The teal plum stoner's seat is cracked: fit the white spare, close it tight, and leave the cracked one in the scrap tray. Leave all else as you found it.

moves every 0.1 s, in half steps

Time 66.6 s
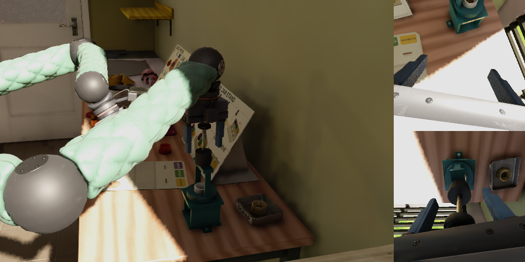C522 R509606484500600500589500546079e446578377 L462620498554583485472500404108e392573625

R494418500501492498516
R491408498501490496500
R484410497501488490510e496470507
R474420497502484486500e490474494
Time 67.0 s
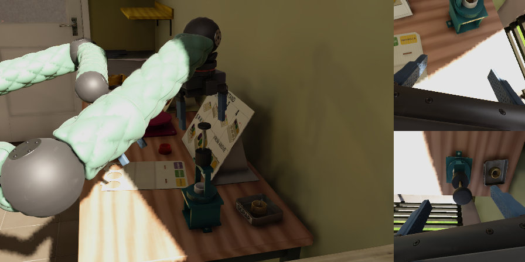C522 R507588483505600501584495553105e445572378 L462620498554583485472500404108e392573625

R465432494503482481504
R462448492502480479500
R467462493501484480500
R477474496502490486500
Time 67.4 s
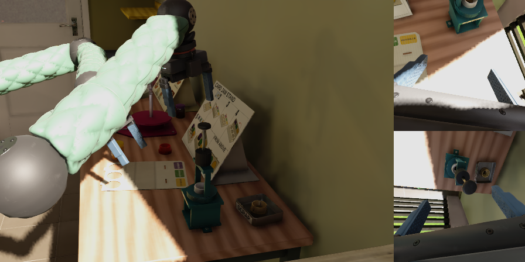C522 R500578482519598505575482563109e441568373 L462620498554583485472501404108e392573625

R486486501501494493500
hold
R496496502
R497496500
hold
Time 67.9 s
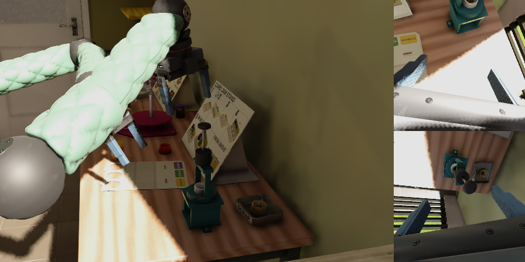C522 R500577482521598505574481565109e440568372 L463620498554583485472500404108e392573626

hold
hold
hold
hold
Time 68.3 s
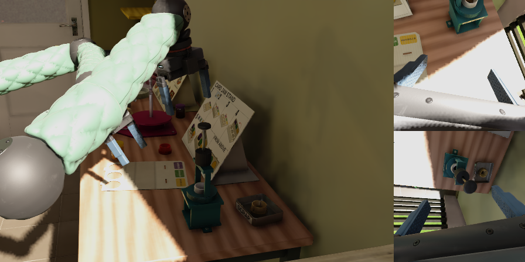C522 R500577482521598505574481565109e440568372 L462620498554583485472500404108e392573626

hold
hold
hold
hold
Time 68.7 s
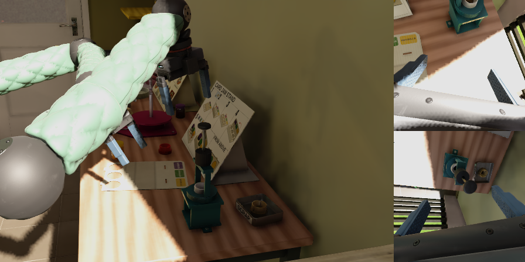C522 R500577482521598505574481565109e440568372 L462620498554583485472500404108e392573626

done
